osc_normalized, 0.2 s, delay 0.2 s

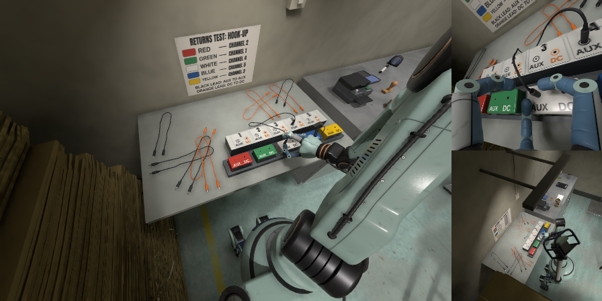R 338 -192 954, 82 34 -47, -23 -55 -80, 38, tips 0 -28 132, 25 13 132, -21 12 132. Base. Camera 39 189 1503, 51 -17 -85, -31 -95 0

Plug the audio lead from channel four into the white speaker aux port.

[-0.063, -0.026, 0.094, 0.000, 0.000, 0.000, 0.42, 0.000, 0.000, 0.000, 0.000, 0.000, 0.000, 0.000, 0.000, 0.000, 0.000, 0.000, 0.000]
